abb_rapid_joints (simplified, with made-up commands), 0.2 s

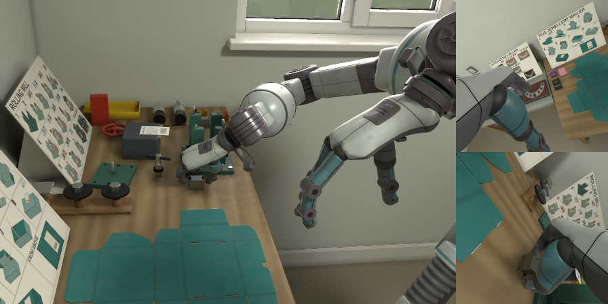R joints 45 66 -33 127 19 -94 47, 589 -445 31, -8 -45 -89, 98 -22 2, 31, tips 21 23 153, 21 94 154, 8 55 87. L joints 7 128 36 134 89 -58 72, 564 209 372, 0 0 -100, -100 0 0, 119, tips 21 13 152, 30 -130 154, 6 -130 154. Torso joints 462. Base. Camera 952 702 758, -33 -82 -47, -94 34 5
T_ROB_R: MoveAbsJ [44.7,65.6,-33.2,127.3,18.9,-94.1,47.0], v10, fine, tool0;
T_ROB_R: g_MoveTo 31.1;
T_ROB_R: Set_thumb [20.9,22.7,153.0];
T_ROB_R: Set_index [21.5,93.6,154.4];
T_ROB_R: Set_middle [8.4,54.9,87.1];
T_ROB_L: MoveAbsJ [7.4,128.2,35.6,134.1,88.7,-57.7,72.4], v10, fine, tool0;
T_ROB_L: g_MoveTo 119.0;
T_ROB_L: Set_thumb [21.4,13.5,151.9];
T_ROB_L: Set_index [30.0,-129.6,153.6];
T_ROB_L: Set_middle [5.8,-130.1,154.5];
Set_torso [462.1];
Set_base [0.0,0.0,0.0];

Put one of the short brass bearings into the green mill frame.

T_ROB_R: MoveAbsJ [45.3,65.8,-32.7,127.8,19.8,-94.9,46.6], v60, fine, tool0;
T_ROB_R: g_MoveTo 31.2;
T_ROB_R: Set_thumb [21.1,22.9,153.5];
T_ROB_R: Set_index [21.4,93.2,154.5];
T_ROB_R: Set_middle [8.4,54.3,91.6];
Set_base [0.0,-0.1,0.0];
